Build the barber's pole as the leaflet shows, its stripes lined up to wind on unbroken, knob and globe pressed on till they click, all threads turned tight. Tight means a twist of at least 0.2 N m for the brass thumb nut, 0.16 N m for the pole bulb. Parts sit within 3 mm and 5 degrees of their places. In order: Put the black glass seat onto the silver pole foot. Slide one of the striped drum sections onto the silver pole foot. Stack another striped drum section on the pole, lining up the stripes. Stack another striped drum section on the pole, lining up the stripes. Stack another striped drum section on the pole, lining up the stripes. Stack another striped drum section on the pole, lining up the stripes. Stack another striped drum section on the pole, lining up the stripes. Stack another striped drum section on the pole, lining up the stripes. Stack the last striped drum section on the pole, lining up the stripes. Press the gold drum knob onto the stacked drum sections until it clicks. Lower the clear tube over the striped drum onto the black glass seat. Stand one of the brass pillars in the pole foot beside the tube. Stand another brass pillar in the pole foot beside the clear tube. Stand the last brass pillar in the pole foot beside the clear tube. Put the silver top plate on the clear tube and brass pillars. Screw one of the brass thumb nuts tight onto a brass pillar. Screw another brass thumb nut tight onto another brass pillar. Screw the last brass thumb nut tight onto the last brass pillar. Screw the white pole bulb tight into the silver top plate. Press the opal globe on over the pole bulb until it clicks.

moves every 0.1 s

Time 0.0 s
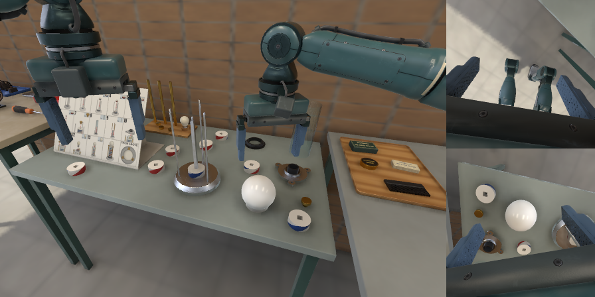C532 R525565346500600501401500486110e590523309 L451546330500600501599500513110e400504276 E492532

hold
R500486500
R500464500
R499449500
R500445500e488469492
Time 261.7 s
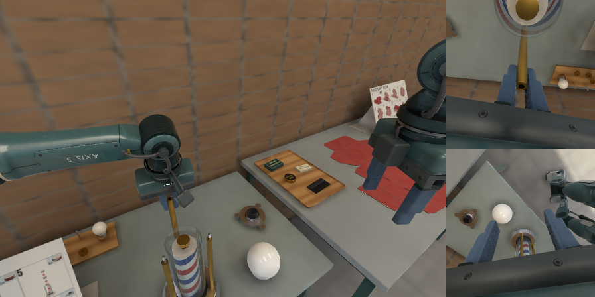C532 R568567314500600500505500400064e605486255 L470601341492597521407500462013e408541295 E492532

L499544499
L499536499
L499525500
L500514500
L500505500
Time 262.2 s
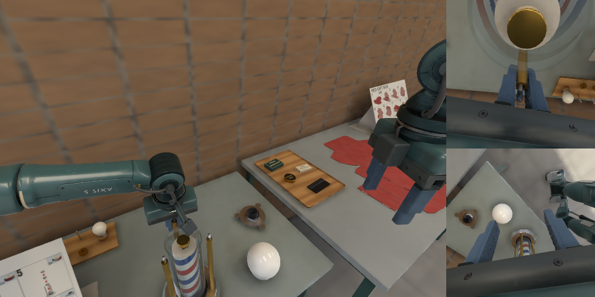C532 R568568314500600500505500400064e605486255 L470617341491597521407500462013e409550296 E492532

hold
hold
L500500500
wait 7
L500500500500500500509
hold
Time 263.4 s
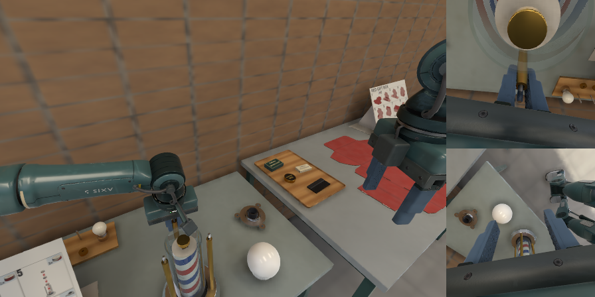C532 R568567314500600500505500400064e605486255 L470617341491597521407500462016e409550296 E492532

hold
hold
hold
L500488500
L500472500
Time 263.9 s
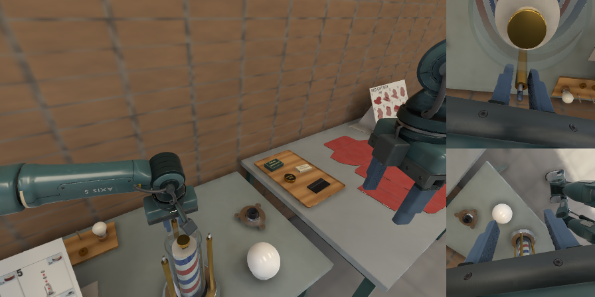C532 R568567314500600500505500400064e605486255 L470616341491597521407500462022e409549295 E492532

L500461500
L499460500
L500471500
L500487500
hold
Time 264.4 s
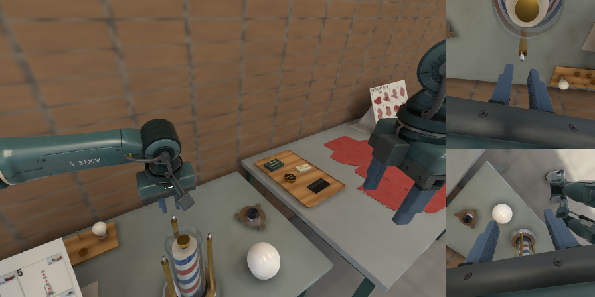C532 R568568314500600500505500400064e605486255 L469600341491597521407500462022e408541295 E492532

hold
hold
L489500509498488496534
L478501519496476493500
L472501523495470492500
L475501521495471493500
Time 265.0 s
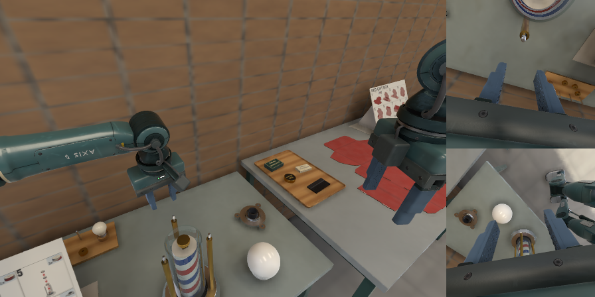C532 R568567314500600500505500400064e605486255 L462600347494599514421504438045e406543294 E492532

L484500513497481496500
hold
hold
hold
B501498499
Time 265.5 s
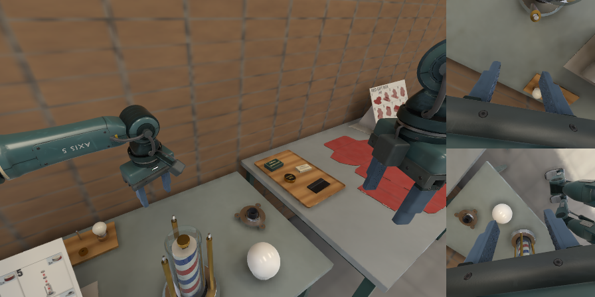C532 R568567314500600500505500400064e605486255 L458600351496599511433505426056e405544294 E492532

B503493496
B505485492
B508478488
B510472486
B511468484
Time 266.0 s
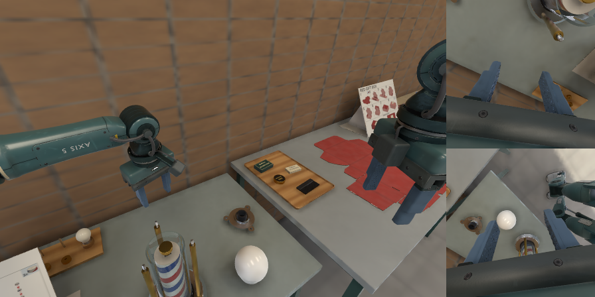C532 R568567314500600500505500400064e605486255 L458600351496599511433505426056e405544294 E492532

B512467483
B512468482
B511470484
B509475487
B507481490
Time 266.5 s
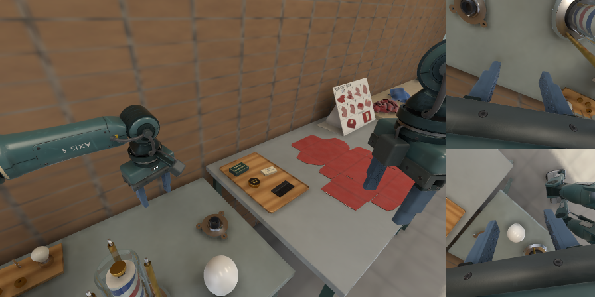C532 R568568314500600500505500400064e605486254 L458600351496599511433505426056e405544293 E492532

B504489493
B502495497
B502495497
B505488494
B510480489
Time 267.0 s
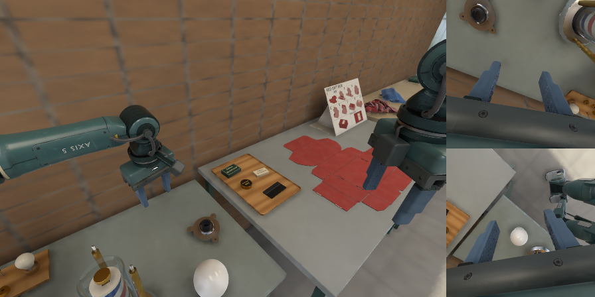C532 R568567314500600500505500400064e606486255 L458600351496599511433506426056e406544294 E492532

L503500501499500500500 B513473485
L501501501 B515469482
B516466482
B516467482
B514470483
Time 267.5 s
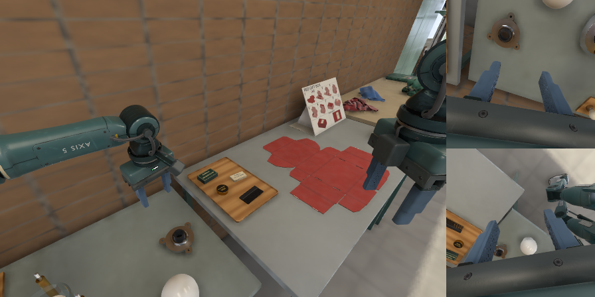C532 R568568314500600500505500400064e605486255 L458600351496599510433505426056e405544294 E492532

B512475486
B509481490
B505489494
hold
hold
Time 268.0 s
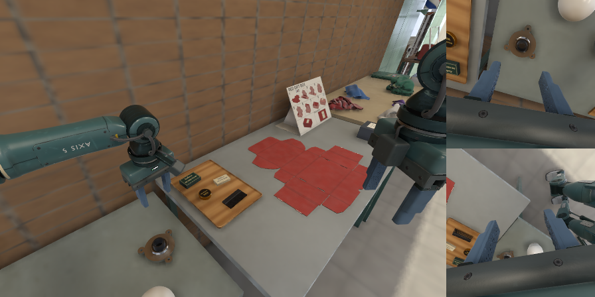C532 R568568314500600500505500400064e605486254 L458600351496599510433505426056e405544293 E492532

hold
hold
hold
hold
hold
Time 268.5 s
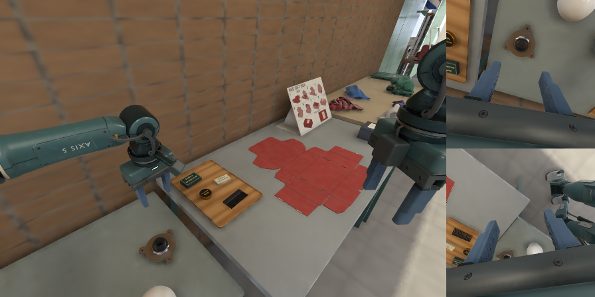C532 R568568314500600500505500400064e605486255 L458600351496599510433505426056e405544294 E492532

L497513502499497499500
L493528505499493499500
L489545508498488498500
L488553511497485498500
L486559511497485498500
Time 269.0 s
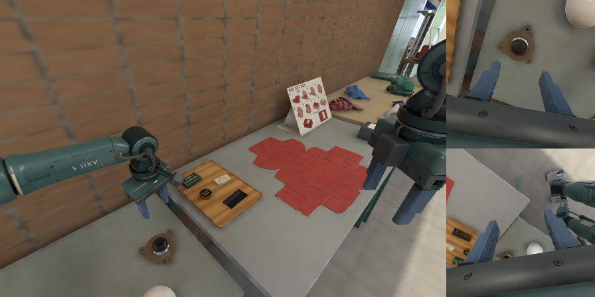C532 R568567314500600500505500400064e605486255 L454617354497600506445504416056e407553294 E492532

L486559511497485498500
L486559511497484498500
L487555511498485498500
L489545508499488499500
L492531506499492499500
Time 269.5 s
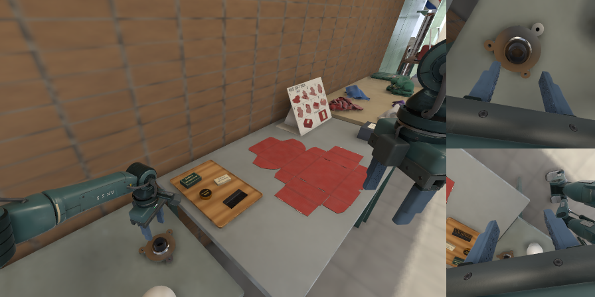C532 R568568314500600500505500400064e605486255 L447646359500600501469500405056e415568295 E492532

L496515503500496500500
hold
L500500500500500500500
hold
hold
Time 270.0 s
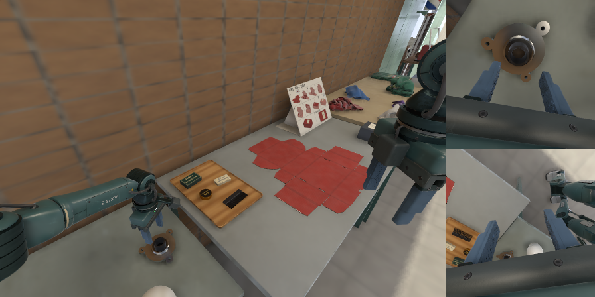C532 R568567314500600500505500400064e605486255 L446650360500600500473500404056e418570295 E492532

L503513502500502500500
L505525503501504501496
L505529502
L502524502500501500494
L500522500
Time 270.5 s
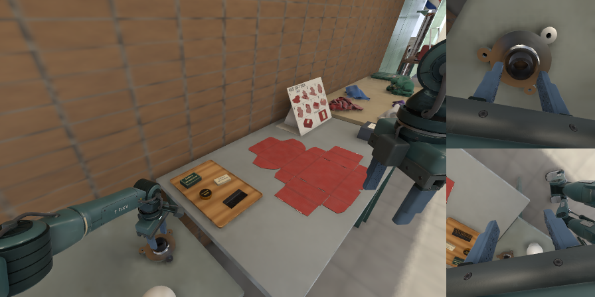C532 R568568314500600500505500400064e605486255 L447661361500600500469500405049e426576295 E492532

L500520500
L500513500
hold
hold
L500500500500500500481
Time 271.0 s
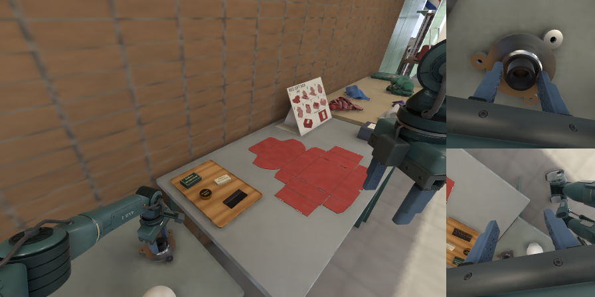C532 R568568314500600500505500400064e605486255 L447666361500600500469500405049e431579295 E492532

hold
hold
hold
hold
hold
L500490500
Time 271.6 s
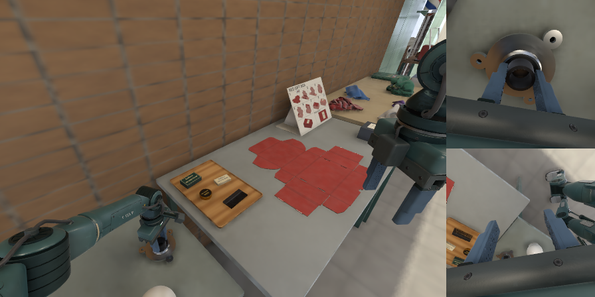C532 R568568314500600500505500400064e605486255 L448666361500600500469500405036e431579295 E492532

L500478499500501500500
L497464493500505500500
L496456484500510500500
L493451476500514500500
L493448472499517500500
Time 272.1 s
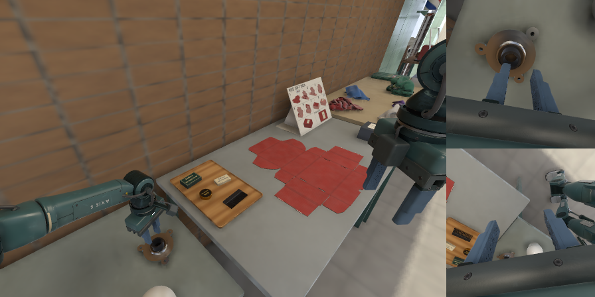C532 R568568314500600500505500400064e605486255 L446645354499600501455501411030e411568293 E492532

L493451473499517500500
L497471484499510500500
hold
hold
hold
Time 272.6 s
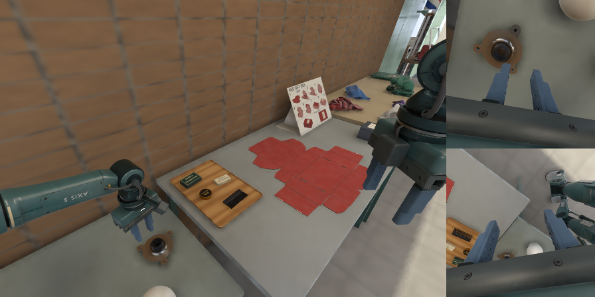C532 R568568314500600500505500400064e605486255 L444635348499600501444500417030e401561289 E492532

hold
L501515512500497500526
L502530524500493500500
L502537529500492500500
L502534527500492499500
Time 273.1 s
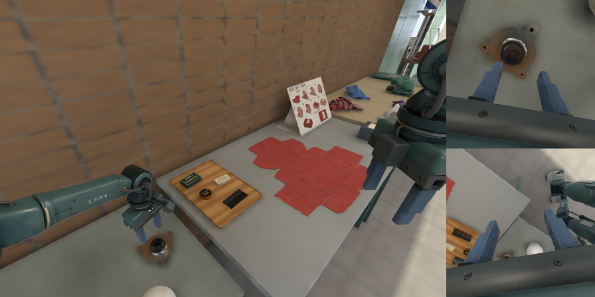C532 R568568314500600500505500400064e605486254 L445646357500600500452500412054e411567293 E492532

L501522516500495500500
hold
hold
hold
L500513502501500500500
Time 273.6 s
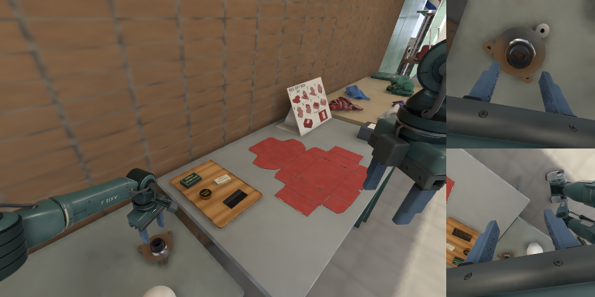C532 R568567314500600500505500400064e605486255 L445651360500600500455500411056e418570295 E492532

L500526502501500500496
L500530500
L500525501501500500497
L500522501
L500519500
